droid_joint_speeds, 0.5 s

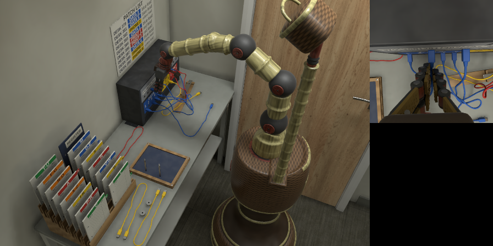R joints 19 0 50 68 2 49 -8, 646 -203 1005, 23 -5 -97, -21 -98 0, 3. Torso joints 163. Camera 166 1292 2308, 16 -69 -71, -98 -22 0

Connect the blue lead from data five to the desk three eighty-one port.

[0.00, 0.02, 0.00, -0.02, 0.00, 0.00, 0.00, 1.00, 0.000]
